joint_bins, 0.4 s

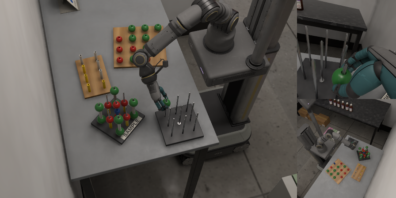R joints -36 36 -22 92 66 71 -74, 410 286 132, -51 17 -84, 34 94 -2, 31, tips 13 17 104, 18 60 105, 4 61 105. Torso joints 575. Base. Camera 718 1083 1484, -15 -52 -84, -96 27 1

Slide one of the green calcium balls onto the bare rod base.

132 156 133 128 146 116 102 51 128 128 128 128 128 128 128 128 128 128 128 128 128
